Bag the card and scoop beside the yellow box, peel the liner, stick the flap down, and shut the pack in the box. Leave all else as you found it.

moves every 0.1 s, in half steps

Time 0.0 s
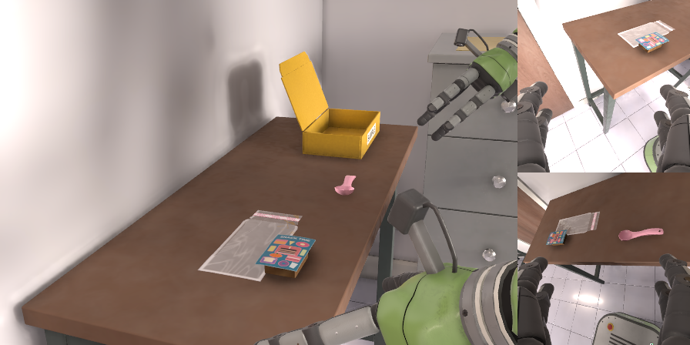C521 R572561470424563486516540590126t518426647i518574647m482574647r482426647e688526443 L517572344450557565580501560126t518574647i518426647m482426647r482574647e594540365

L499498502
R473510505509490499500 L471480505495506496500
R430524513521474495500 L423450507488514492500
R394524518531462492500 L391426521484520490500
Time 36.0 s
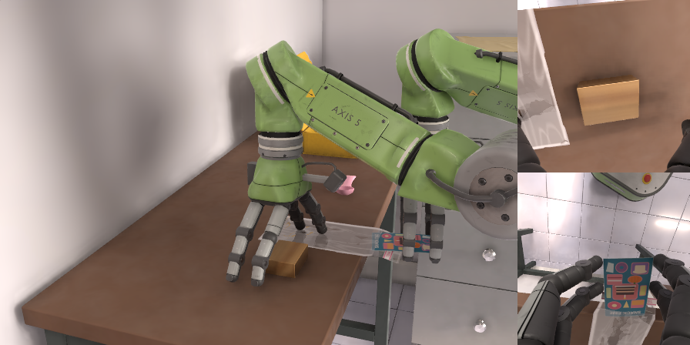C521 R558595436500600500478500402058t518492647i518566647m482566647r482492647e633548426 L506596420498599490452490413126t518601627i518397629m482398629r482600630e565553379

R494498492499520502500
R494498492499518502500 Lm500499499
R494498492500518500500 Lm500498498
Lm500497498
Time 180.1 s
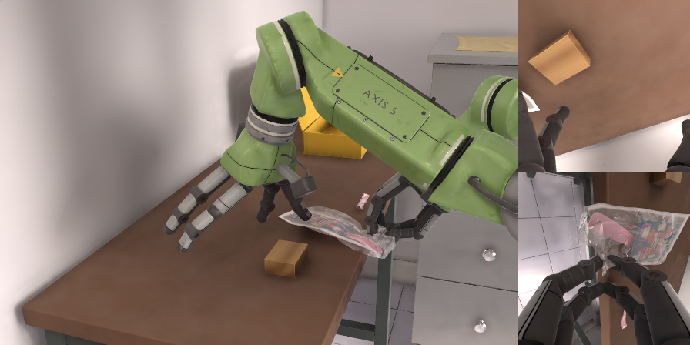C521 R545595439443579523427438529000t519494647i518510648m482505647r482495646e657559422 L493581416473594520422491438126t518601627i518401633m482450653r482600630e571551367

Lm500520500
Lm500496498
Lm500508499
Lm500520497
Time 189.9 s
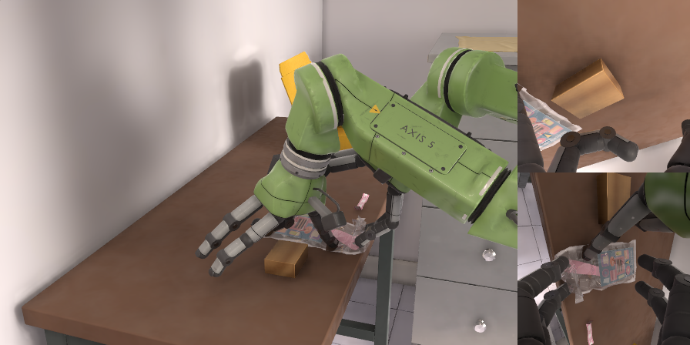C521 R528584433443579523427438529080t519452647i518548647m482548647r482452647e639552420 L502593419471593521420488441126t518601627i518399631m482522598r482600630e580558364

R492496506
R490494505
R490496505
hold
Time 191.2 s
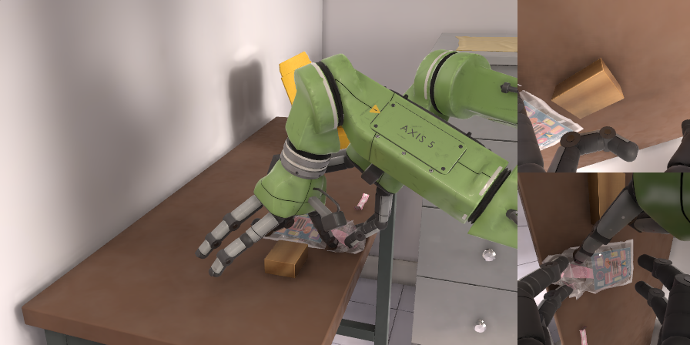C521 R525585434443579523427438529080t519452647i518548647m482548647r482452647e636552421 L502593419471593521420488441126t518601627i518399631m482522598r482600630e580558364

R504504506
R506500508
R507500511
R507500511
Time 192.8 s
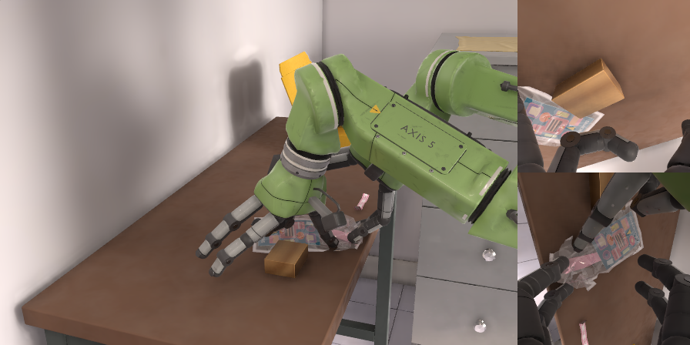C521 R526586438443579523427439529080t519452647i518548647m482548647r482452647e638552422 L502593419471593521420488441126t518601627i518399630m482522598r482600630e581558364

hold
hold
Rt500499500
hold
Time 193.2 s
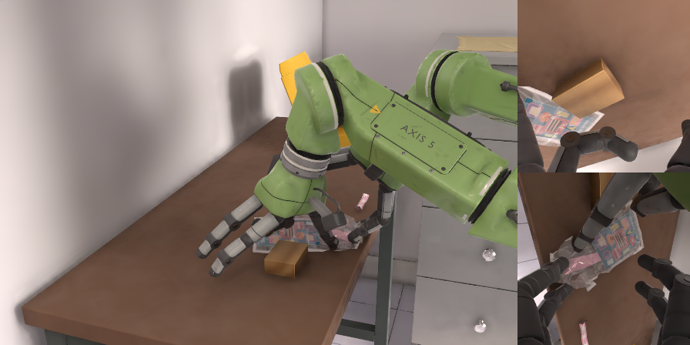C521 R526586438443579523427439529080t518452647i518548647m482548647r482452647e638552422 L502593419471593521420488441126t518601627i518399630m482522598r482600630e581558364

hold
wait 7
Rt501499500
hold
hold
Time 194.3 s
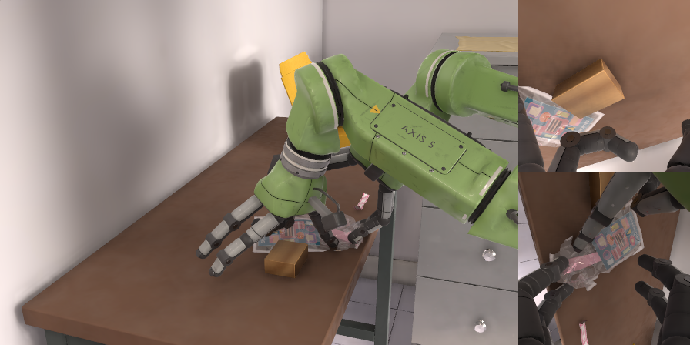C521 R526586438443579523427438529081t519451647i518548647m482548647r482452647e638552422 L502593419471593521420488441126t518601627i518399630m482522598r482600630e581558364

hold
hold
Rt499500500
Rt499501500
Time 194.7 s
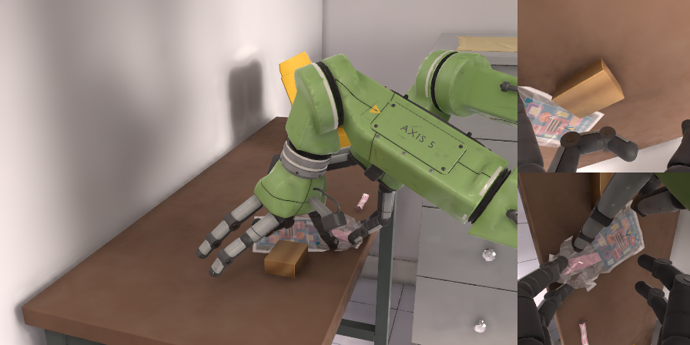C521 R526586438443579523427438529081t519451647i518548647m482548647r482452647e638552422 L502593419471593521420488441126t518601627i518399630m482522598r482600630e581558364

hold
R503494499
R504490499
R506488502
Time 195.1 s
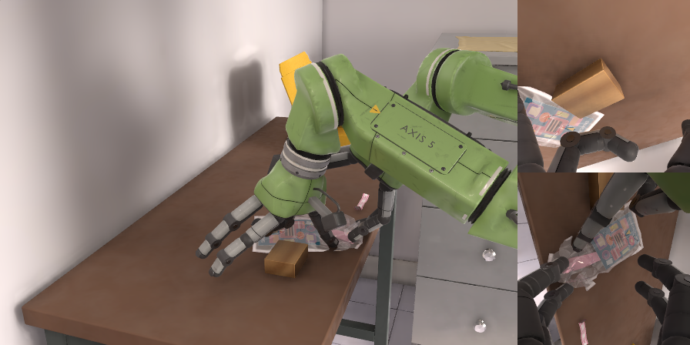C521 R526585438443579523427438529080t518452647i518548647m482548647r482452647e638552422 L502593419471593521420488441126t518601627i518399630m482522598r482600630e581558364

R509488503
R513490507
R514490509
R511486510
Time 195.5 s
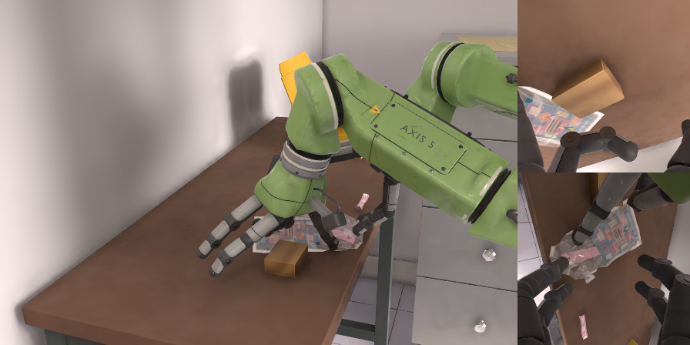C521 R528583439443579523427438529080t518452647i518548647m482548647r482452647e639552423 L502593419471593521420488441126t518601627i518399630m482522598r482600630e581558364

R508484513
R502486513
R497490514
hold
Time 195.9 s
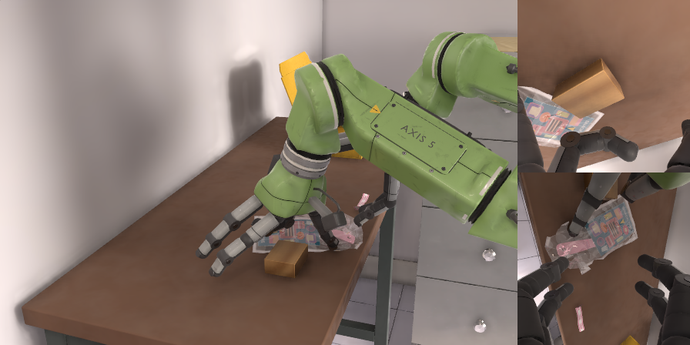C521 R529580442443579523427438529080t518452647i518548647m482548647r482452647e639551423 L502593419470593521420488441126t518601627i518399630m482522598r482600630e581558364

R501498503
hold
hold
R517500495
R529502489
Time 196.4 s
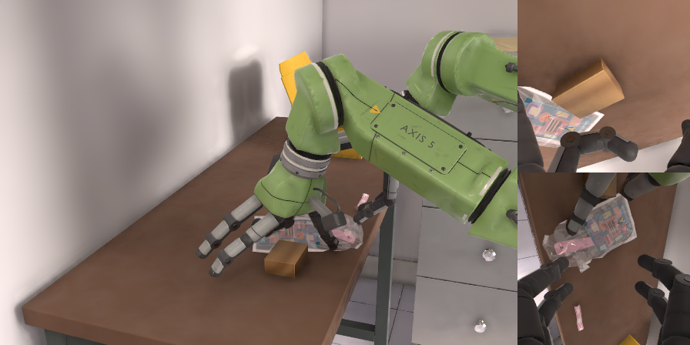C521 R530580442443579523427438529080t518452647i518548647m482548647r482452647e640551423 L502593419471593521420488441126t518601627i518399630m482522598r482600630e581558364

R534506487
R529508489
R524514492
R520518492
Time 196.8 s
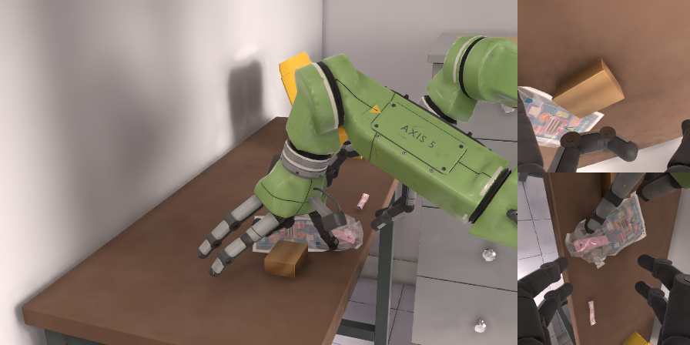C521 R536582440443579523427438529080t518452647i518548647m482548647r482452647e646553422 L502593419470593521420488441126t518601627i518399630m482522598r482600630e581558364

R519522494
R517520495
R512512496
hold
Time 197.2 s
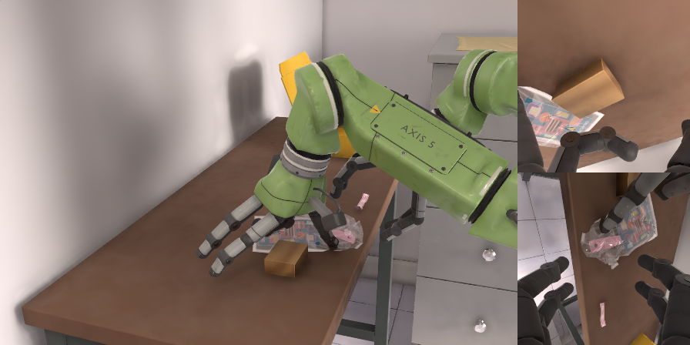C521 R538586439443579523427438529080t518452647i518548647m482548647r482452647e649555422 L502593419471593521420488441126t518601627i518399630m482522598r482600630e581558364

hold
R500500500
Rt500497500i500503500m500503500r500496500
R500508494t500491500i500509500m500509500r500491500
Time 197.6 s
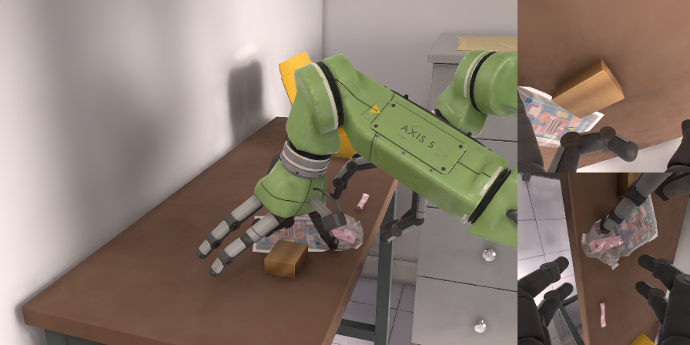C521 R538586439443579523427438529083t518450647i518549647m482549647r482451647e649555422 L502593419471593521420488441126t518601627i518399630m482522598r482600630e581558364

R500516487t500486500i500514500m500514500r500486500
R501520485t500485500i500517500m500517500r500483500
R502518488t500486501i500517500m500518500r500482500
R503518492t500488500i500512500
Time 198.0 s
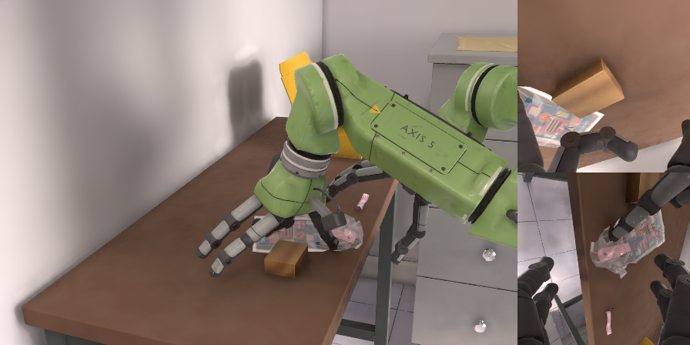C521 R538590436443579523427438529118t518433647i518568647m482568647r482432647e650556421 L502593419471593521420488441126t518601627i518399630m482522598r482600630e581558364

R502518494
R503518497i500502500
R503516497
R504516495
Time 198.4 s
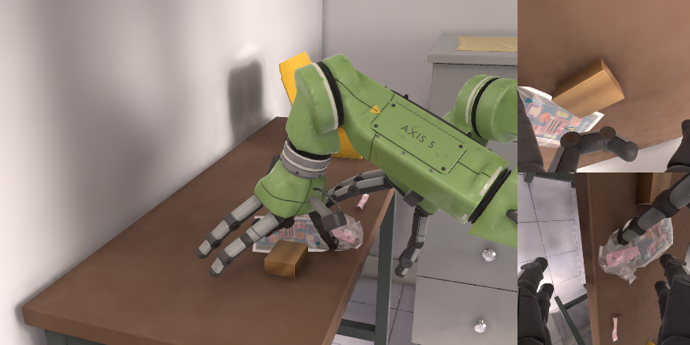C521 R539594435443579523427438529126t518426647i518574647m482574647r482426647e650557421 L502593419471593521420488441126t518601627i518399630m482522598r482600630e581558364

R504516495
R503518497
R503518497
R506516496
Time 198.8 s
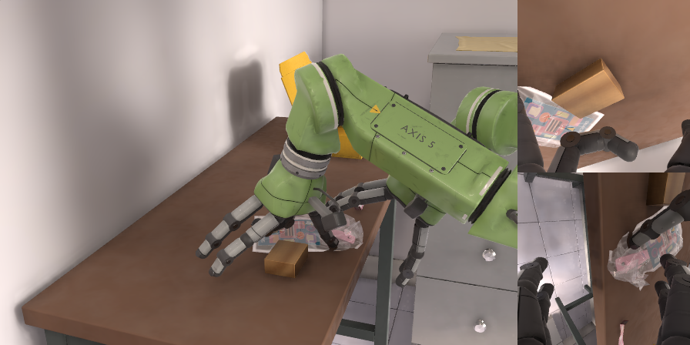C521 R539597434443579523427438529126t518426647i518574647m482574647r482426647e651558421 L502593419470593521420488441126t518601627i518399630m482522598r482600630e581558364

R508514496
R508510496
R510508495
R512506496
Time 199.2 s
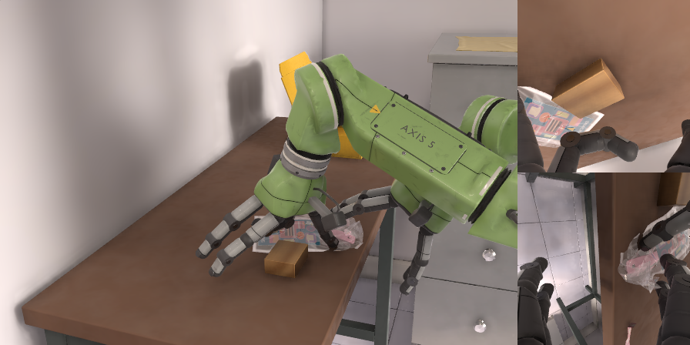C521 R541600433443579523427438529126t518426647i518574647m482574647r482426647e653559421 L502593419471593521420488441126t518601627i518399630m482522598r482600630e581558364

R514504496
R514504496
R513506494
R513506494
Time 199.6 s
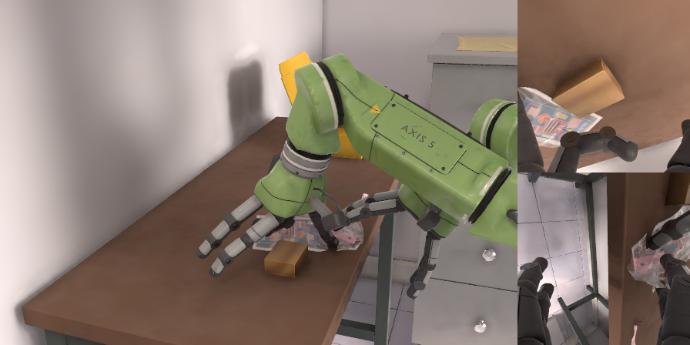C521 R543601433443579523427438529126t518426647i518574647m482574647r482426647e655559421 L502593419471593521420488441126t518601627i518399630m482522598r482600630e581558364

R515504495
R515504495
R512504496
R512504496i500499500
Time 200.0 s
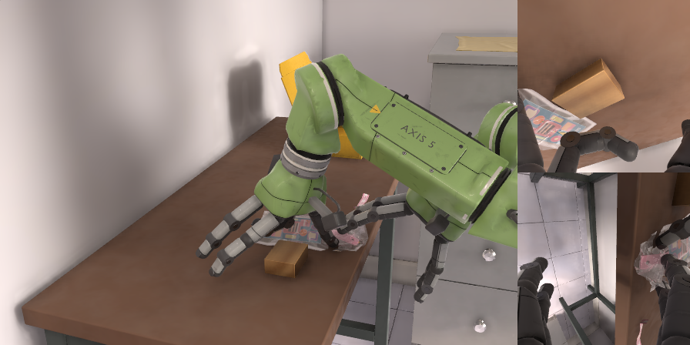C521 R546602432443579523427438529126t518426647i518575647m482574647r482426647e658560421 L502593419471593521420488441126t518601627i518399630m482522598r482600630e581558364

R512504496
R510502497i500498500
L501502498
hold
hold
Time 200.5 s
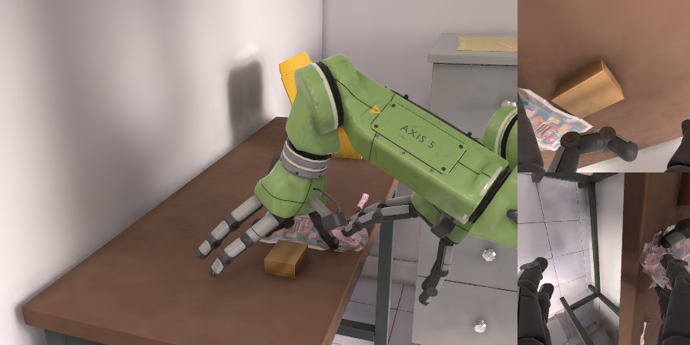C521 R547603431443579523427438529126t518426647i518574646m482574647r482426647e660560421 L502593419471593521420488441126t518601627i518399630m482522598r482600630e580558364

R507500498
R512500496
R515502495
R515502495i500498501
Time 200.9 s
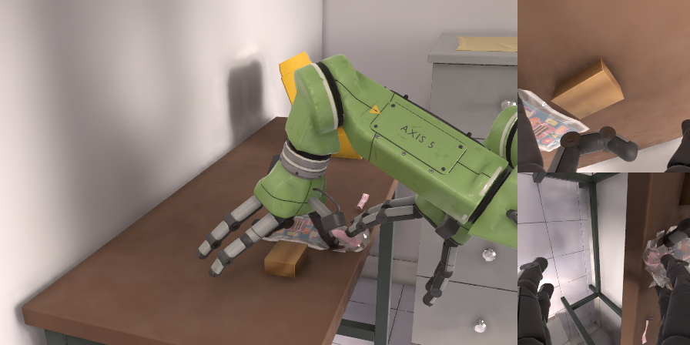C521 R549603431443579523427438529126t518426647i518575646m482574647r482426647e661560421 L502593419471593521420488441126t518601627i518398630m482522598r482600630e580558364

R513502494
R513502494
R513502494
R512502496i500496502
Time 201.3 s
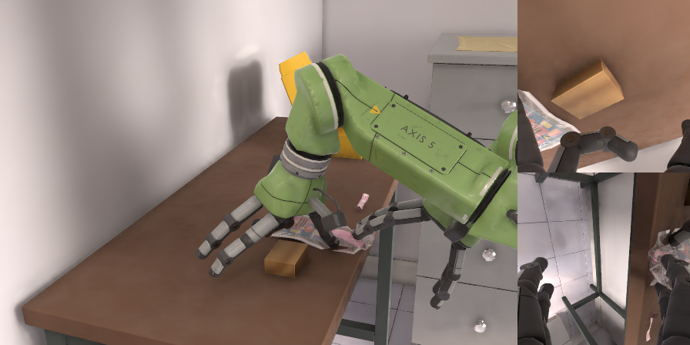C521 R551604429443579523427438529126t518426647i518574646m482574647r482426647e664560421 L502593419471593521420488441126t518601627i518398630m482522598r482600630e580558364

R512502496
R512502496i500499501
Ri500501500
R503500499i500501499
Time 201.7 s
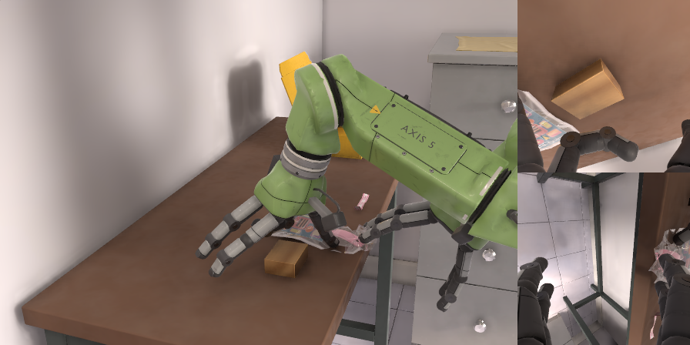C521 R553604429443579523427438529126t518426647i518573647m482574647r482426647e665561421 L502593419470593521420488441126t518601627i518398630m482522598r482600630e580558364

hold
hold
R505502498i500501500
R510502497
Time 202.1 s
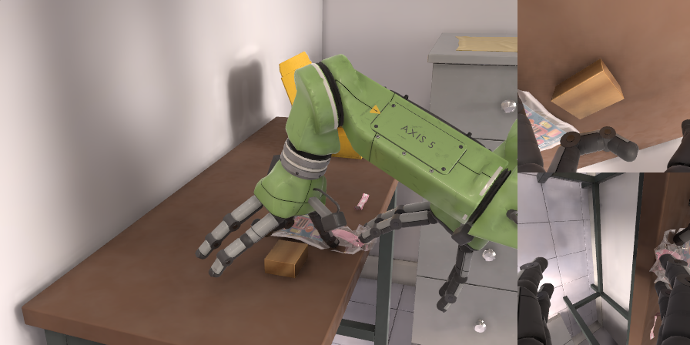C521 R553604429443579523427438529126t518426647i518574646m482574647r482426647e666561421 L502593419471593521420488441126t518601627i518398630m482522598r482600630e580558364

R512502496
R512502496
R512504496i500498501
R510506495
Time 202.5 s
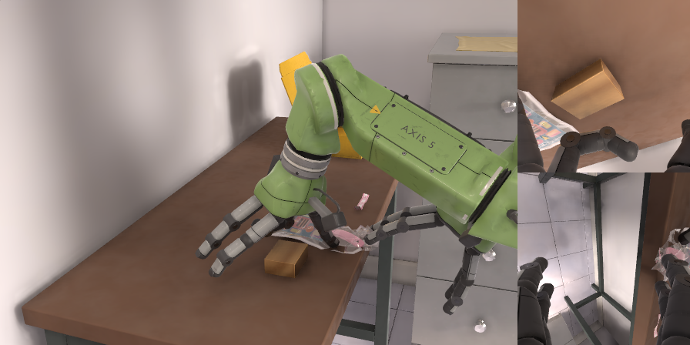C521 R555605428443579523427438529126t518426647i518576646m482574647r482426647e668561421 L502593419470593521420488441126t518601627i518398630m482522598r482600630e580558364

R510506497i500497501
R510506497
R512504496499500497500
R515500495496500492500i500497501
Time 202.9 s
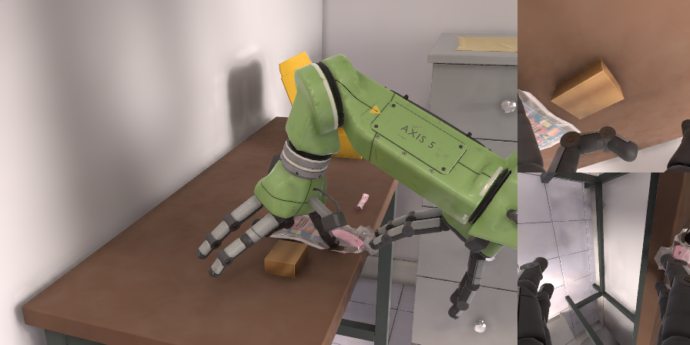C521 R557606427443579523427438529126t518426647i518575647m482574647r482426647e669561421 L502593419471593521420488441126t518601627i518398630m482522598r482600630e580558364

R515494495495500490500
R515492495496500488500i500499500
R512486496497500490500i500501500
R510482497498500493500
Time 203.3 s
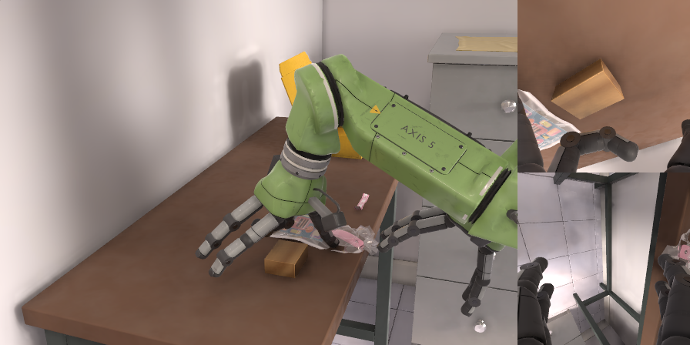C521 R560605426449584520422445531126t518426647i518572647m482574647r482426647e668559421 L502593419471593521420488441126t518601627i518398630m482522598r482600630e580558364

R505478498
R503474499
R498472499
R493472502
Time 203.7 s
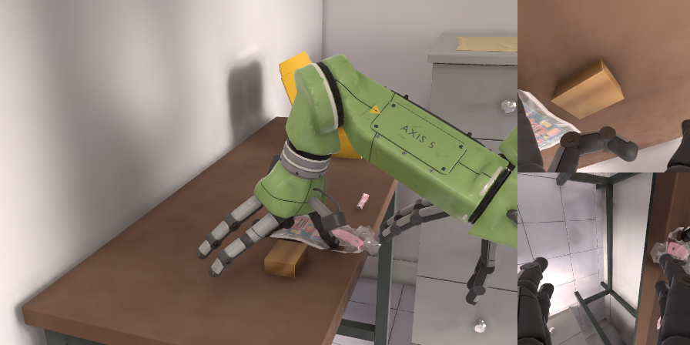C521 R561600426450584520421447531126t518426647i518574647m482574647r482426647e668558421 L502593419470593520420488441126t518601627i518398630m482522598r482600630e580558364

R482472504501500504500
R474470508502500507500
R469470508504500508500
R469470510503500510500
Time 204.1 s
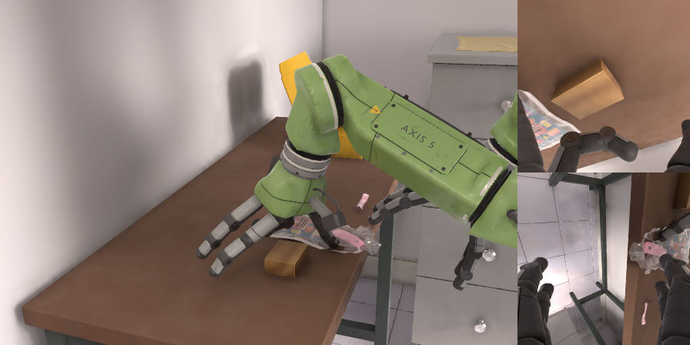C521 R555594427447582521423443530126t518426647i518574647m482574647r482426647e664557421 L502593419470593520420488441126t518601627i518398630m482522598r482600630e580558364

R469470510503500510500
R471472509504500508500
R481482506502500505500
hold
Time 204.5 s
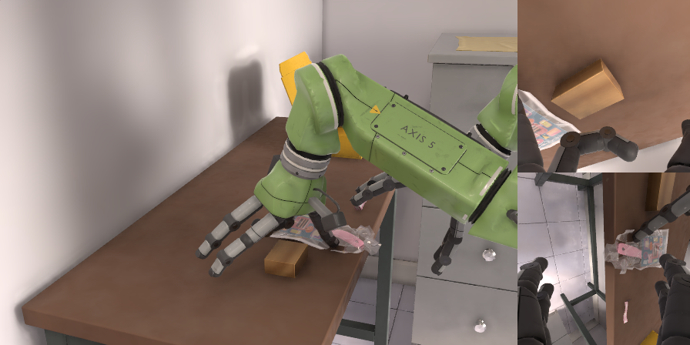C521 R549589429443579522426439529126t518426647i518574647m482574647r482426647e660557421 L502593419471593521420488441126t518601627i518398630m482522598r482600630e580558364

hold
hold
Rt500497498r500489495
Rt500499499
Rr500489495
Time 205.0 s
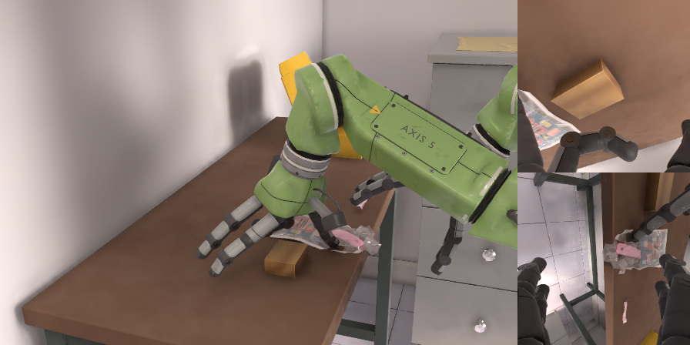C521 R549589429443579522427439529126t518424646i518574647m482574647r482419644e660557421 L502593419470593521420488441126t518601627i518398630m482522598r482600630e580558364

Rt500503500r500490494
Rt500503501r500492495
Rt500503501r500493496
Rt500503501r500495497
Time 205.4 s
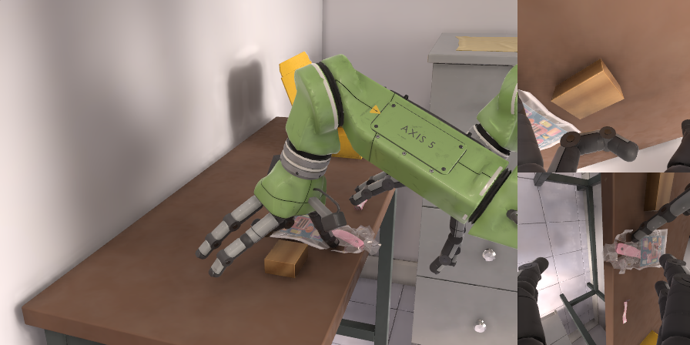C521 R549589429443579522427439529126t518428646i518574647m482574647r482408638e660557421 L502593419470593521420488441126t518601627i518398630m482522598r482600630e580558364

Rt500502500r500497498
Rr500497497
Rt500501500r500497497
Rt500501500r500499499
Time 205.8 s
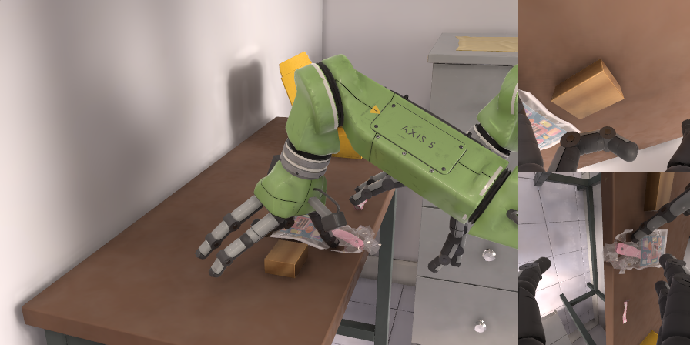C521 R549589429443579522427439529126t518430647i518574647m482574647r482404634e660557421 L502593419470593521420488441126t518601627i518398630m482522598r482600630e580558364

Rt500501500r500501500
R498500499t500501500r500502501
R488502504t500501500 L505502498
R476504508t500501500 L508502494
R469506510t500501500 L511502493
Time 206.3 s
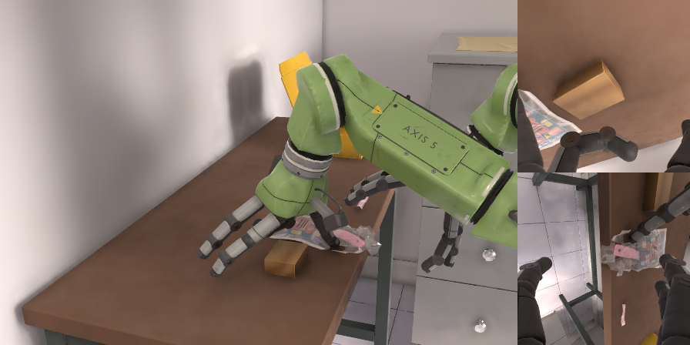C521 R547590430443579522427439529126t518432647i518574647m482574647r482406635e658557421 L502593419470593521420488441126t518601627i518399630m482522598r482600630e581559364

R469508510t500502500 L511502493
R473508512 L511502493
R475506510t500502500 L511502493
R478508509t500502500 L511502493
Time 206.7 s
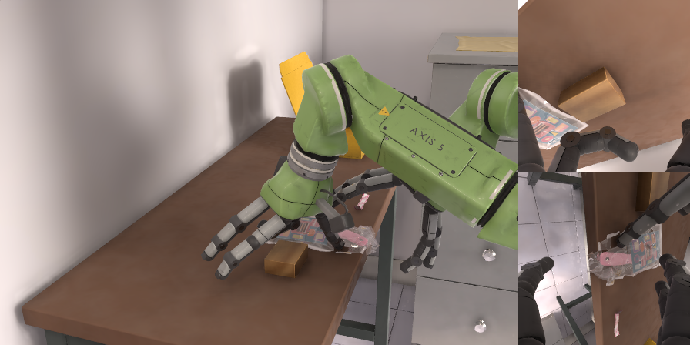C521 R540592432443579522426439529124t518434647i518574647m482574647r482406635e652556421 L504593417470593521420488441126t518601627i518399631m482522598r482600630e583559363

R480510508t500503500 L509502493
R489506507t500503500
Rt500503500
Rt500503500
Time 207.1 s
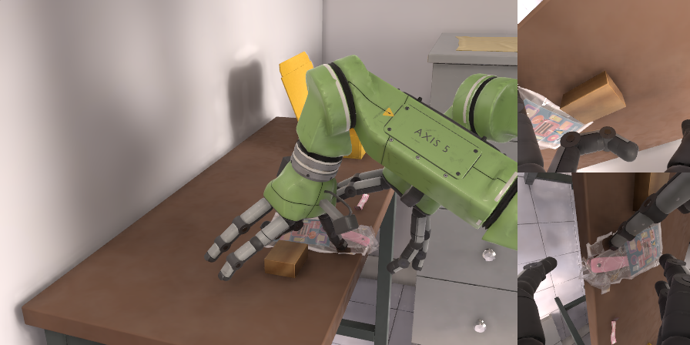C521 R537593434443579522426439529120t518438647i518574647m482574647r482406635e649556421 L505593417470593521420488441126t518601627i518399631m482522598r482600630e583559362

Rt500504500
Rt500495500i500498500m500497500r500523512
R505502498t500499500i500492500m500492500r500529512
R510506497t500505500i500489500m500489500r500528509
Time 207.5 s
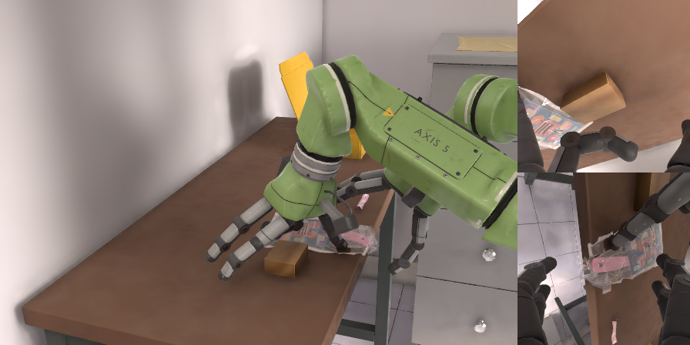C521 R538594433443579522426439529114t518438647i518568648m482568647r482428646e650556421 L505593417470593521420488441126t518601627i518399631m482522598r482600630e583559362

R511508498t500507499i500490499m500490499r500517502
R509506499t500504500i500491499m500490499r500512500
R504506501t500502500i500497500m500497500r500504500
R497504503t500501500i500496500m500496500r500504500
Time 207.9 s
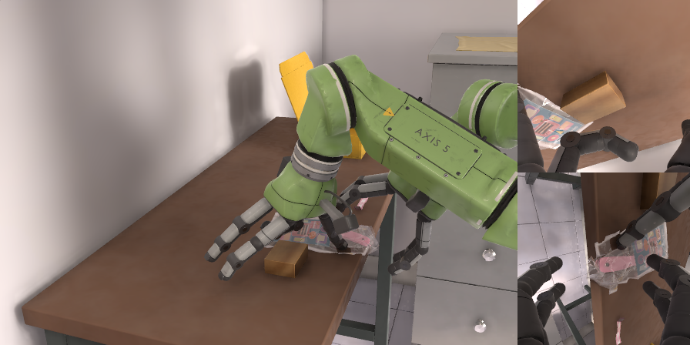C521 R539595433443579522427439529098t518444647i518559647m482558647r482442647e651557421 L505593417470593521420488441126t518601627i518399631m482522598r482600630e583559362

R492502506t500495501i500495501m500495501r500505501
R488502504t500502502i500484501m500484501r500516501
R488500504t500501500i500499500m500499500r500501500
R488500504t500507500i500494500m500493500r500507500
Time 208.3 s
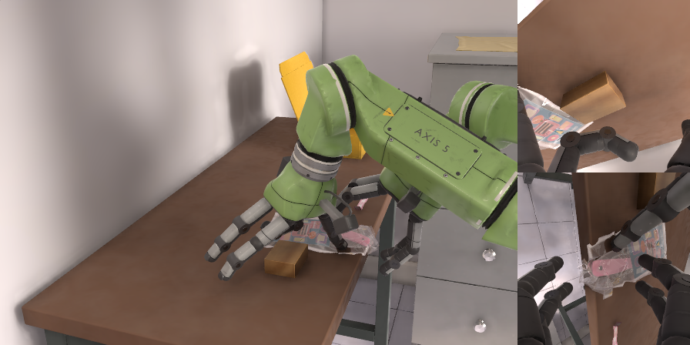C521 R536596434443579522426439529089t518445648i518550648m482550648r482450648e649557421 L505593417470593521420488441126t518601627i518399631m482522598r482600630e583559362

R487500506t500500499i500507499m500507499r500493499
R485498505t500499499
R487498506
R488498504
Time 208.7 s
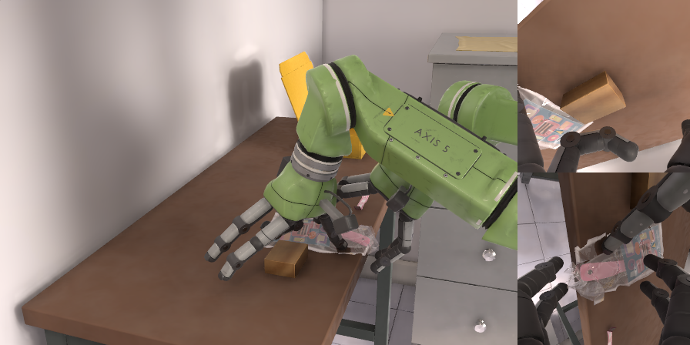C521 R533596436443579522426439529094t518445647i518555647m482555647r482445647e646556421 L505593417470593521420488441126t518601627i518399631m482522598r482600630e583559362

hold
R499498502
hold
hold
R503494499
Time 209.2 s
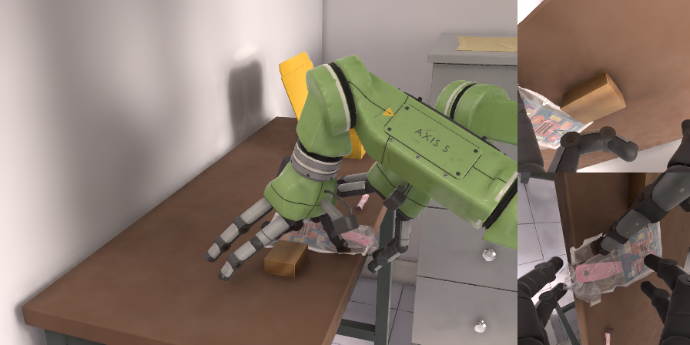C521 R532595436443579522426439529095t518445647i518556647m482555647r482445647e645556422 L505593417470593521420488441126t518601627i518399631m482522598r482600630e583559362

R503490499
R505488498
R507486498
R508486496
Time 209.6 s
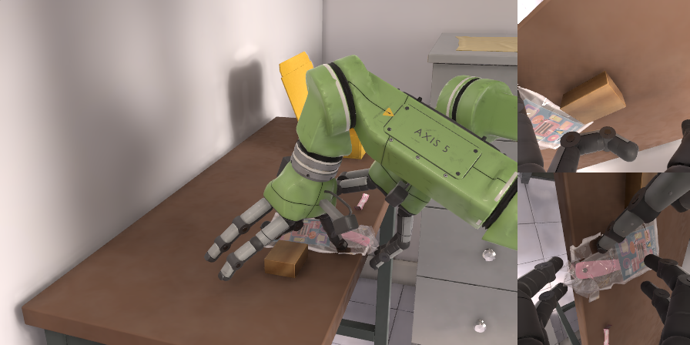C521 R533593436443579522426439529095t518445647i518556647m482555647r482445647e645556421 L505593417470593521420488441126t518601627i518399631m482522598r482600630e583559362

R508486496
R507488498
R507486498
R505484498
